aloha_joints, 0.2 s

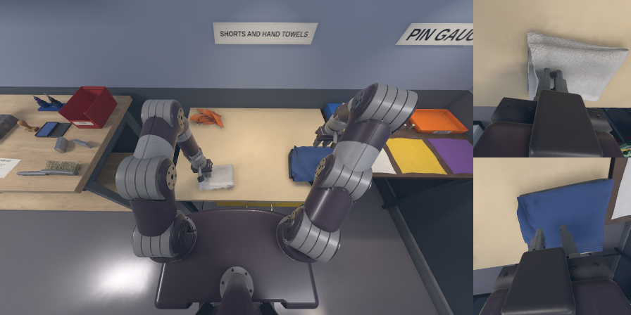R joints 29 52 -17 103 1 35 -29, 481 -416 974, 10 -5 -99, 1 -100 5, 34. L joints 0 36 36 100 47 11 -46, 389 157 826, 0 -14 -99, 0 -99 14, 12. Torso joints 745. Base. Head 0 58. Camera 12 -2 1606, 53 0 -85, 0 -100 0
[-0.003, 0.635, 0.621, 1.750, 0.818, 0.188, -0.803, 0.13, 0.497, 0.907, -0.294, 1.797, 0.009, 0.615, -0.514, 0.36, 0.745, 0.000, 0.000, 0.000, -0.001, 1.011]

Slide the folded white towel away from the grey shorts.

[-0.002, 0.632, 0.609, 1.762, 0.809, 0.190, -0.794, 0.13, 0.497, 0.907, -0.294, 1.797, 0.008, 0.616, -0.513, 0.36, 0.744, 0.000, 0.000, 0.000, -0.001, 1.011]
